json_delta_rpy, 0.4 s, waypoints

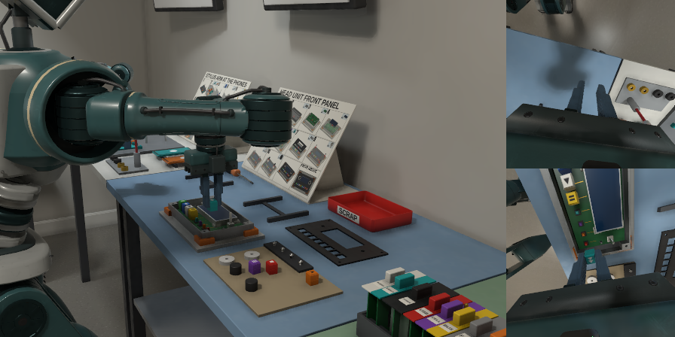R 356 -160 97, 0 -1 -100, 98 -20 0, 17. L 401 353 131, -1 0 -100, 19 98 0, 23. Base. Camera -311 -1129 507, 61 75 -27, 78 -63 0

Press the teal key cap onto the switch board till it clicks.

{"right": {"position": {"x": 4.0, "y": 70.1, "z": -15.3}, "rotation": {"roll": 0.5, "pitch": -0.3, "yaw": 0.1}, "grip": 0.00}, "left": {"position": {"x": -0.2, "y": 0.2, "z": -0.3}, "rotation": {"roll": 0.0, "pitch": -0.4, "yaw": -0.3}}, "base": {"forward": 0.3, "left": 0.4, "turn_left": 0.0}}
